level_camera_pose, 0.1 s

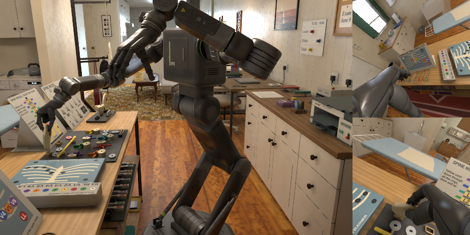R -597 401 1259, 1 96 -27, -100 0 -2, 4, tips 15 35 124, 24 53 125, 6 55 125, -10 41 57, -22 41 52. L -123 116 814, 1 100 -1, 84 0 54, 96, tips 15 12 123, 21 -106 124, 4 -106 125, -13 -107 122, -28 -104 102. Base. Camera 1297, 0 27 96, 100 2 0
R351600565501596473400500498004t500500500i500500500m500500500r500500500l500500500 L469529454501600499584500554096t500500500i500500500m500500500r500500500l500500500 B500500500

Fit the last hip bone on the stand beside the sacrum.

R352592566501597474400500496000t503525490i497487494m499489495l500501499
